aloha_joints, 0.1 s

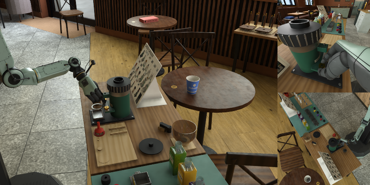R joints -26 2 89 -48 -84 132, 574 42 893, 56 -2 -83, -3 -100 0, 9, tips 19 34 148, 21 71 151, 8 52 89, -13 48 79. Torso joints 796. Base. Camera 447 -1311 1680, 21 85 -49, 97 -25 -1
[-0.448, 0.035, 1.547, -0.844, -1.461, 2.301, 0.08, 0.019, 0.034, 0.148, 0.021, 0.071, 0.151, 0.008, 0.052, 0.089, -0.013, 0.048, 0.079, 0.796, 0.000, 0.000, 0.000]

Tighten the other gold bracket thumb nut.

[-0.450, 0.042, 1.536, -0.834, -1.472, 2.305, 0.00, 0.022, 0.067, 0.136, 0.027, 0.038, 0.135, 0.008, 0.051, 0.086, -0.013, 0.048, 0.076, 0.796, 0.000, 0.000, 0.001]
